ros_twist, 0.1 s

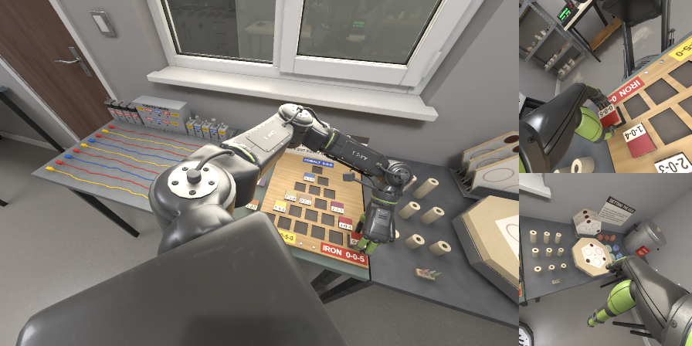R 448 -146 478, 0 0 -100, 100 0 0, 96, tips 15 -12 123, 21 106 124, 4 106 125, -13 107 122, -28 104 102. L 425 116 49, 0 -1 -100, 71 71 -1, 37, tips 15 -20 124, 23 -72 126, 6 -72 125, -10 -43 56, -22 -42 51. Base. Head 63 49. Camera 59 69 596, 30 59 -75, 89 -46 0

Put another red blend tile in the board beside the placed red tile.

right_twist: {linear: {x: 0.000, y: 0.000, z: 0.000}, angular: {x: 0.00, y: 0.00, z: 0.00}}
right_gripper: {position: 0.096}
right_thumb: {thumb_x: 0.000, thumb_y: 0.000, thumb_z: 0.000}
right_index: {index_x: 0.000, index_y: 0.000, index_z: 0.000}
right_middle: {middle_x: 0.000, middle_y: 0.000, middle_z: 0.000}
right_ring: {ring_x: 0.000, ring_y: 0.000, ring_z: 0.000}
right_little: {little_x: 0.000, little_y: 0.000, little_z: 0.000}
left_twist: {linear: {x: 0.000, y: 0.005, z: -0.023}, angular: {x: 0.00, y: 0.00, z: 0.00}}
left_gripper: {position: 0.022}
left_thumb: {thumb_x: 0.000, thumb_y: 0.000, thumb_z: 0.000}
left_index: {index_x: 0.000, index_y: 0.000, index_z: 0.000}
left_middle: {middle_x: 0.000, middle_y: 0.000, middle_z: 0.000}
left_ring: {ring_x: 0.000, ring_y: 0.000, ring_z: 0.000}
left_little: {little_x: 0.000, little_y: 0.000, little_z: 0.000}
cmd_vel: {linear: {x: 0.000, y: 0.000}, angular: {z: 0.00}}
head: {pan: 0.00, tilt: 0.00}
